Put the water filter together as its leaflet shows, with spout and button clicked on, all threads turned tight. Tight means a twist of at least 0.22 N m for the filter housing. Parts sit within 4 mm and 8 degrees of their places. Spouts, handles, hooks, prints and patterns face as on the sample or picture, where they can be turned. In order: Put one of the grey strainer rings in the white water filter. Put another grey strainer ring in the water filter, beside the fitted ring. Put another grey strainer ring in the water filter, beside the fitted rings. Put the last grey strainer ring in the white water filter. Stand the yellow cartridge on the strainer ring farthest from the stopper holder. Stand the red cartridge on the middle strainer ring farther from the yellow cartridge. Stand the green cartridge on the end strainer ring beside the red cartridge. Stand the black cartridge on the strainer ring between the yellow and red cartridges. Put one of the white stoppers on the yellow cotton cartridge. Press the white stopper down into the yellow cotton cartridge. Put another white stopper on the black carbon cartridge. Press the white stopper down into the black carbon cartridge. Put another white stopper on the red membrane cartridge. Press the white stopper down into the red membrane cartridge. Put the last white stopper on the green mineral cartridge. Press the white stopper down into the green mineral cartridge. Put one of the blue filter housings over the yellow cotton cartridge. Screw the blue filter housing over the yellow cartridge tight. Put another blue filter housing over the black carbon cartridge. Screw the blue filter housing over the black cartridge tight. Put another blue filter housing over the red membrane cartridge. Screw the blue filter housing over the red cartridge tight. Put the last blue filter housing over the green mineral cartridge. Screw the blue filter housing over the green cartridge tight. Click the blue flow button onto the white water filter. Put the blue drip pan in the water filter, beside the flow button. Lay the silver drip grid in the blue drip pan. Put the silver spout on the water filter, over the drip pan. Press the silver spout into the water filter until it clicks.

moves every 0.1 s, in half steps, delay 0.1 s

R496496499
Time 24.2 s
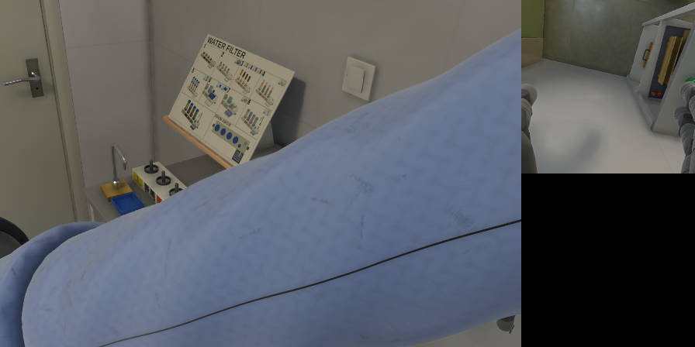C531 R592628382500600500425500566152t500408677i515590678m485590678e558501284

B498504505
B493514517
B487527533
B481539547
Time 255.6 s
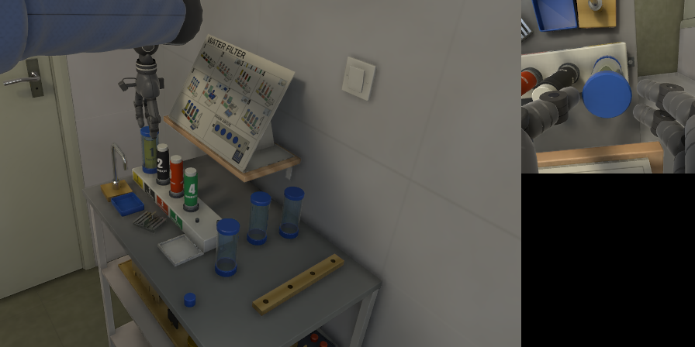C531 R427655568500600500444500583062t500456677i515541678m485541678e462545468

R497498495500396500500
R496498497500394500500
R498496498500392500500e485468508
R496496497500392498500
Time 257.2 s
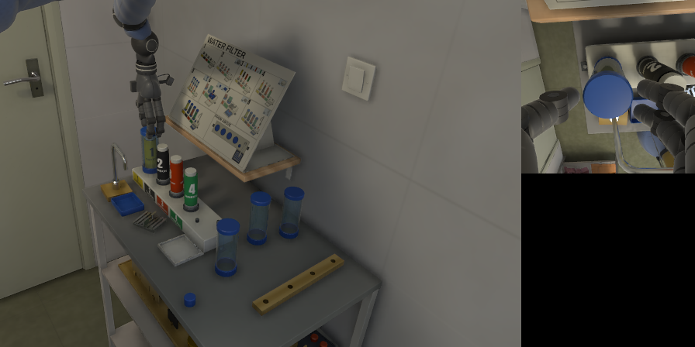C531 R427655568500600500561500421062t500456677i515541678m485541678e453515472

R499498496500394500500
R498502498500432500500e475496506
R496508497500474500500t500505500i500496500m500496500
R500512498i500495500m500495500e504532503
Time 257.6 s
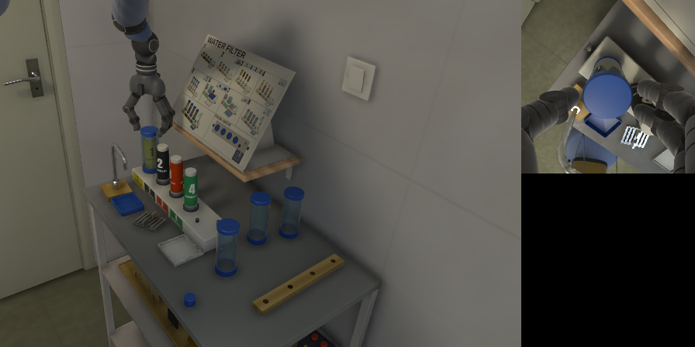C531 R427655568500600500598500480062t500456677i515541678m485541678e447507473

R500508498t500506500e504532503
Rt500502500i500495500m500495500e508530501
Rt500501500i500495500m500495500
R496498499i500495500m500495500e502526502
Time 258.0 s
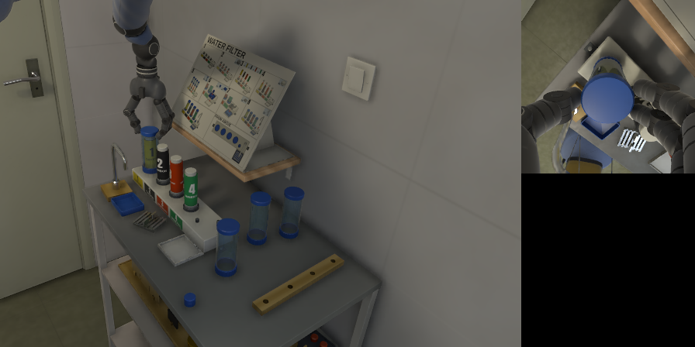C531 R427657568500600500598500481053t500460677i515536678m485536678e449511473

R496498499500502498500i500495500m500495500e502528502
Rt500505499i500497500m500498500e495522503
Rt500513497i500492498m500492498
Rt500520494i500487496m500487496
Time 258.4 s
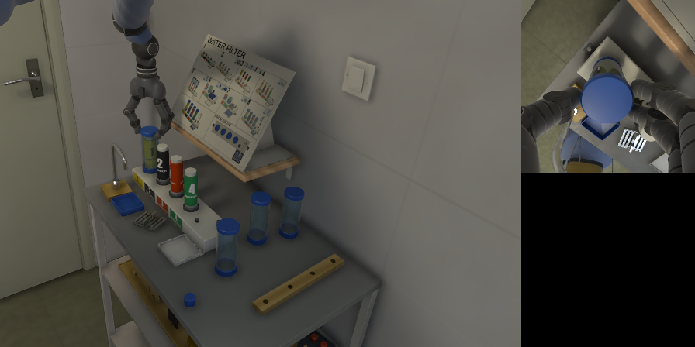C531 R427657568501600500598500480050t500460677i515533678m485533678e450513473

Rt500521494i500485496m500485496
Rt500521494i500484496m500484496
hold
R498496498500526500500
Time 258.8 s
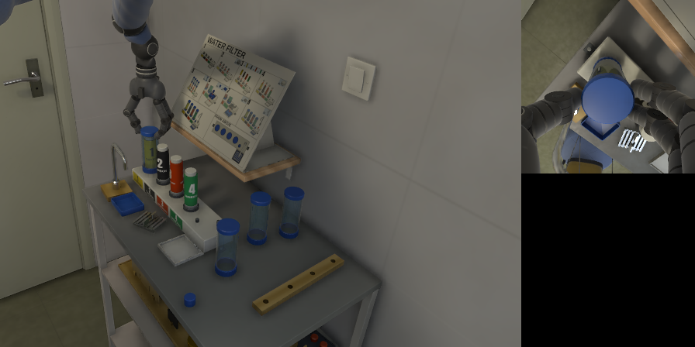C531 R427657568501600500598499480048t500462676i515533678m485532678e450513473

R496496497500570500500
R498496498502602502500
R498496500502612500500
R498496500500614500500
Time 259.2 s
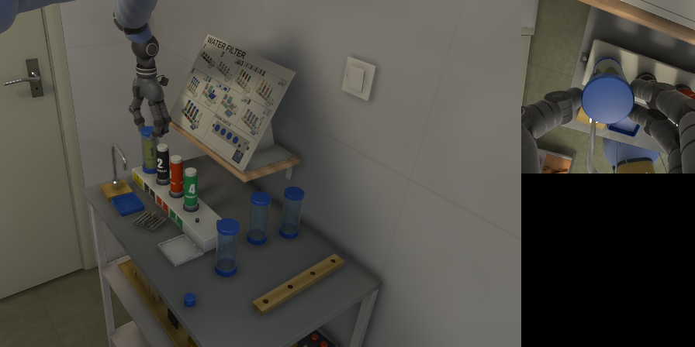C531 R427657568500600500574500433048t500462676i515533678m485532678e454518472

R496494499500614500500
R496496499502614500500
R498494500502614500500
R498494500502614500500
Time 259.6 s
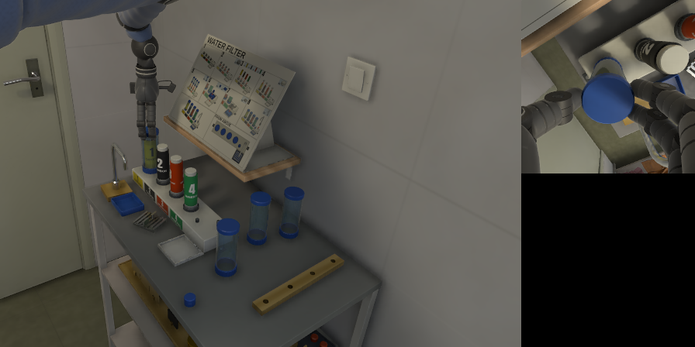C531 R427658568500600500501500400048t500462676i515533678m485532678e458528471

R498494500500612500500
R498494500500608500500
R498494500502608500500e498536500
R498494498502608498500
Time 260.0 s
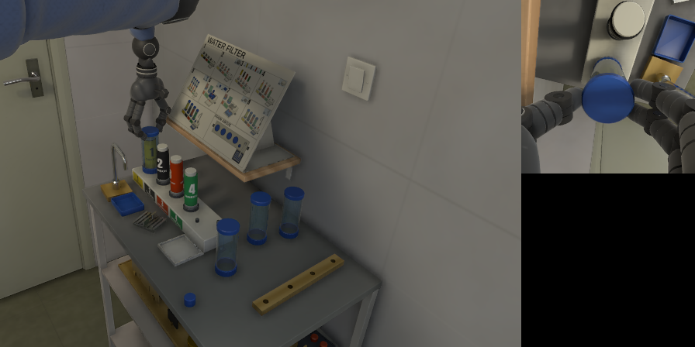C531 R427658568500600500429500430048t500463676i515533678m485533678e460536470

R498492498500610498500
R498492498500608500500
R496492497502606500500
R498492498502604498500
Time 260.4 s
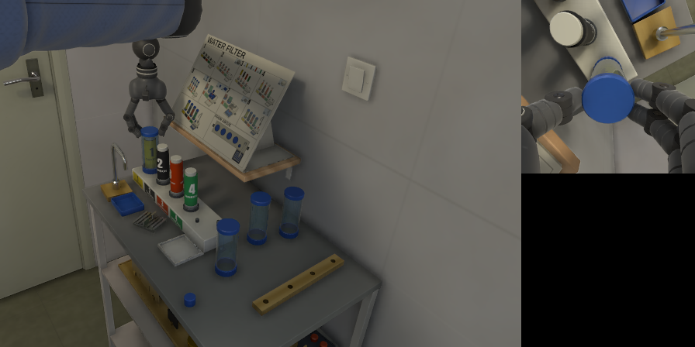C531 R427658568500600500400500501048t500463676i515533678m485533678e462543469

R496492497500604498500e481522503
R496492499500604500500e481520503
R496492499500604500500e481520503
R496492497500604500500
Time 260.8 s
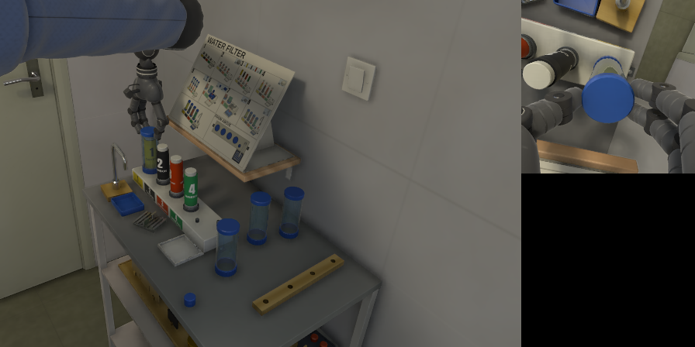C531 R427658568500600501428499570048t500462676i515533678m485532678e462548467

R496492499500604500500
R496490499500604500500
R496490499500604500500
R496490499500600500500e481510505
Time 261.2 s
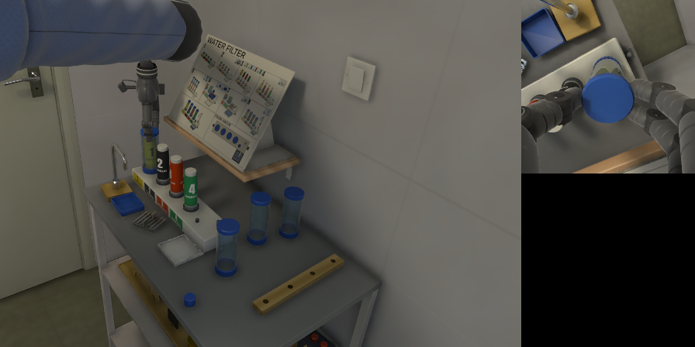C531 R427658568500600501496499600048t500462676i515533678m485532678e462554467

R496490499500590500500t500515497i500489497m500489497e483498508
R496490499500558500500t500504499i500497499m500497499e482490512
R496488499t500499500i500501500m500501500e484486510
R496482497t500499500i500503500m500502500e491480509
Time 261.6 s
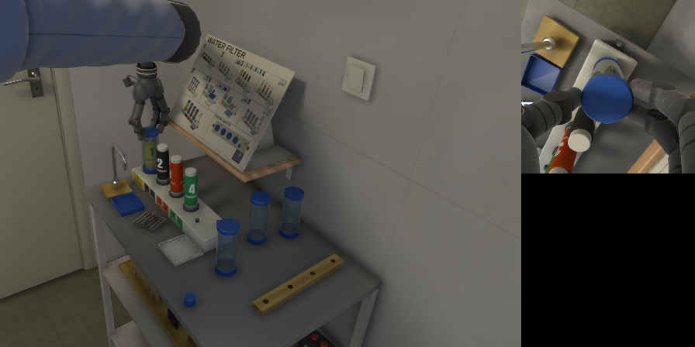C531 R427658568500600500546500589050t500460677i515533678m485534678e461554467

R496478497500494500500t500498500i500504500m500503500e493472509
R496484497500460500500t500497500i500506500m500504500e490452515
R496494497500424498500t500496500i500507500m500507500e485428518
R496496497500408498500t500499500i500505500m500505500e481414517
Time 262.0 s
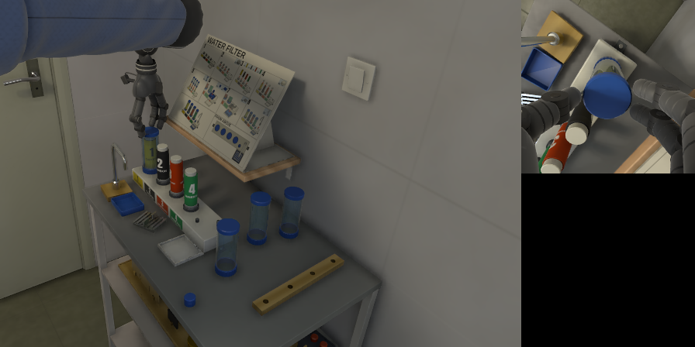C531 R427655568500600500529500596057t500458677i515538678m485537678e462547468

R499498496498406500500e478434513
R501498496498406500500
R501500496500414500500
R498504498500446500500
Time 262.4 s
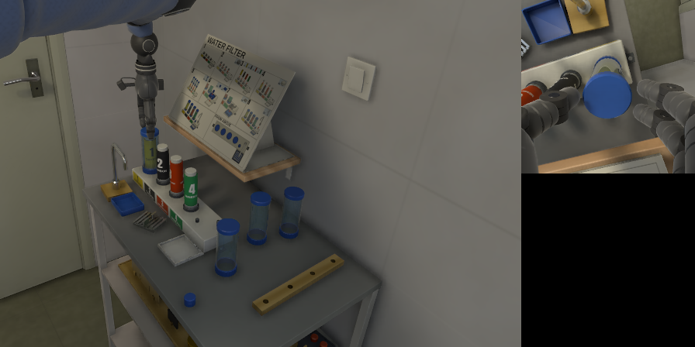C531 R427655568501600500461500592062t500457677i515541678m485541678e460533470

R498508498t500505500i500495500m500495500
R496508497500498500500
R496506497t500506500i500495500m500495500
Rt500506500i500495500m500494500
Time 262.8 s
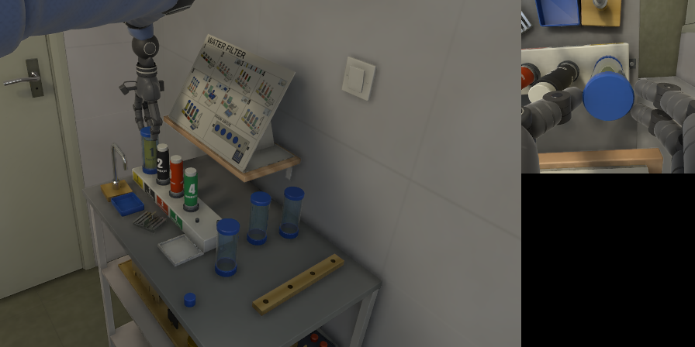C531 R427657568500600500447500585054t500461677i515538678m485538678e460532470

Rt500500499i500495500m500494500
R496496499500502500500i500499500m500494500
R496498499t500507499i500496499m500496499
Rt500516497i500492498m500492498
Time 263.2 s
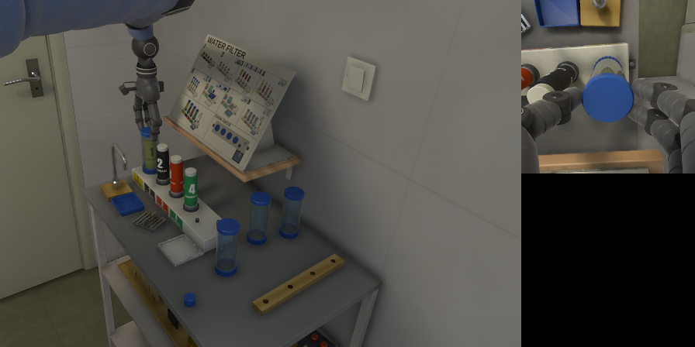C531 R427657568500600500448500585051t500460676i515535678m485534679e460533470

Rt500523494i500486496m500487496
Rt500522494i500485496m500486496
Rt500522494m500485496
R496496499500508500500
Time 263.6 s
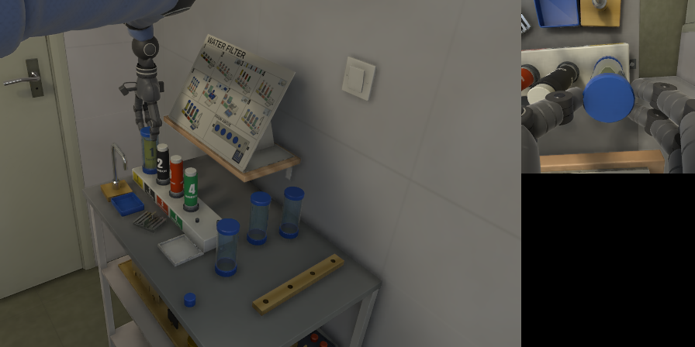C531 R427657568500600500448500585048t500463676i515534678m485533678e460533470

R496496499500532500500e488512502
R496496499500550500500
R496496499500538500500
hold
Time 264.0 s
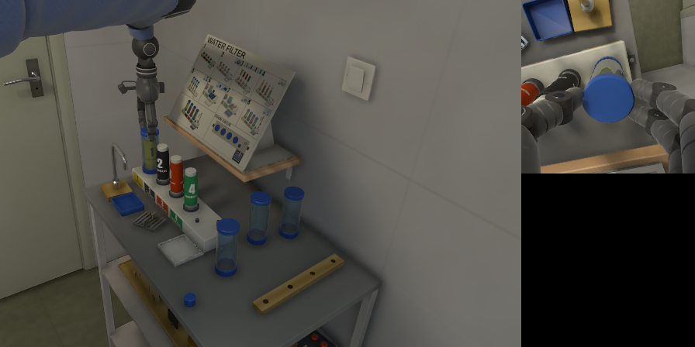C531 R427657568500600500467500594048t500463677i515533678m485534678e460534470

hold
Rt500521494i500488497
R500496500502506500500t500510498i500494499m500492499
Rt500499500i500501500m500500501
R500496500500506500500t500498500i500502500m500502500
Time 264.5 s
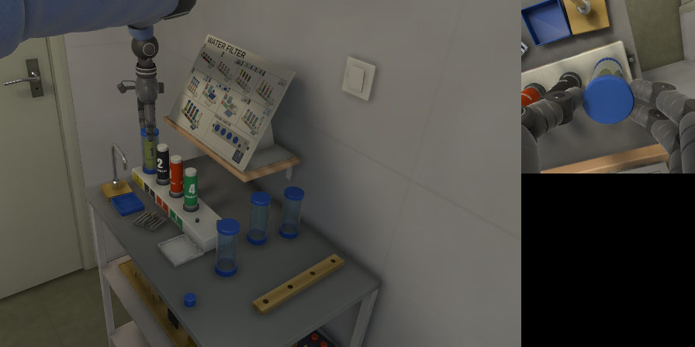C531 R426657568500600500469500595049t500463677i515533678m485535678e460534470

R500494500t500498500i500503500m500503500
R498480500t500497500i500504500m500504499
R499464496500498498500t500499500i500503500
R506456487500488498500t500492500i500510500m500509500
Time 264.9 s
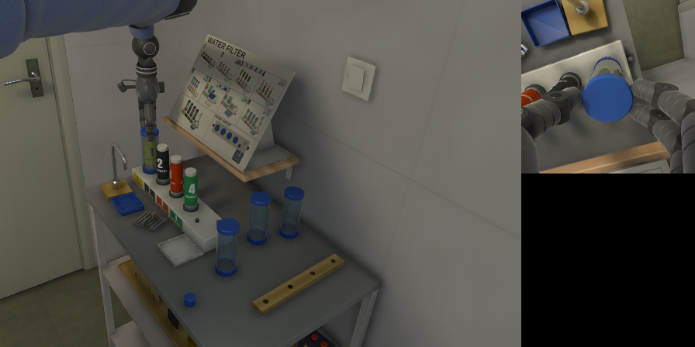C531 R427656568500600500471500596055t500459677i515536678m485538679e461534470

R514460474500480500500t500494500m500507500
R526464457500472500500
R534472444500466500500
R542484435498462500500e565470469
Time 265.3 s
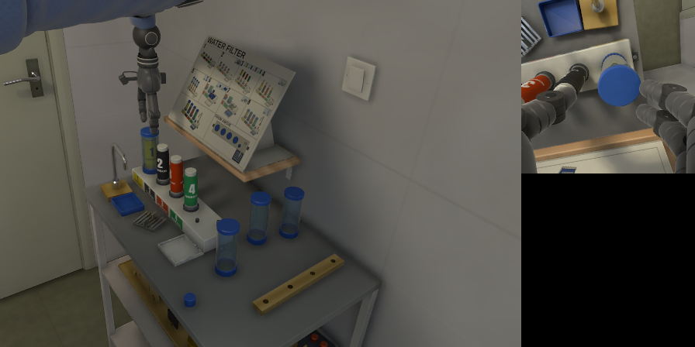C531 R430648563501600501459500591070t500453677i515545678m485545678e469527467

R544492434498460500500e564470467
R544498432498460500500
R544498432498462500500
R545504428498462502500
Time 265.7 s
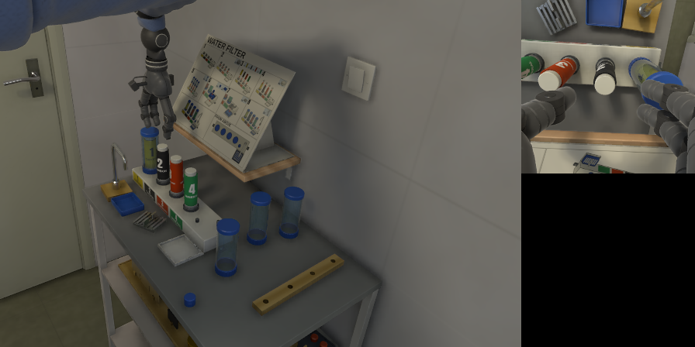C531 R440646550501600501435500576070t500452677i515545678m485546678e485520458

R545504430498460502500
R547504428498460500500e555482458
R545506430500462500500
R545506430500462500500
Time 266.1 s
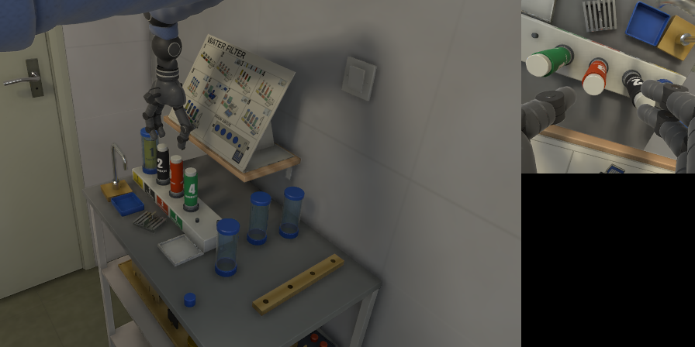C531 R450648535500600501416500554070t500452677i515545678m485546678e498516449

R547506430498462500500
R547506430498462500500
R547508430498460500500e543486456
R547506430500460500500e543484452
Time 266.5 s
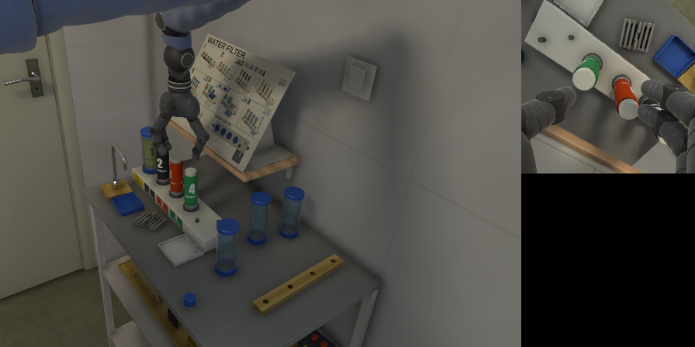C531 R460650520500600501404500528070t500452677i515545678m485546678e510513438

R545506430500462500500e542486452
R545508430498462500500
R546506432498462500500
R546506432500462500500
